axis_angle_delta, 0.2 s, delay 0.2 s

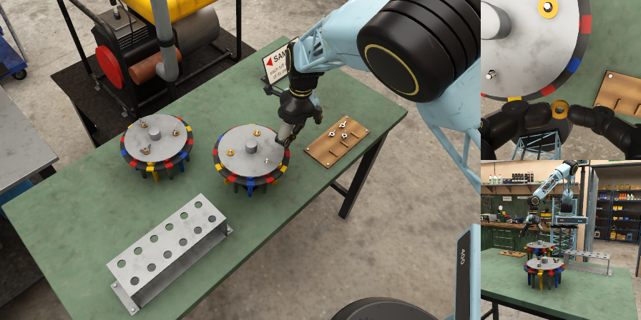R 603 -333 194, 0 0 -100, -27 -96 0, 15, tips 0 -22 158, 30 100 174, 0 17 160, -30 102 173. Base. Camera 499 382 1036, 21 -56 -80, -94 -35 0

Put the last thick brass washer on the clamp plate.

position: 2.1 3.5 0.6; rotation: 0.01 0.00 -1.00 17.9; gripper: 0.0; thumb: 0.0 0.3 -0.2; index: 0.0 0.0 0.0; middle: 0.0 -0.5 -0.2; ring: 0.0 -0.1 0.0
base: 0.0 0.0 0.0
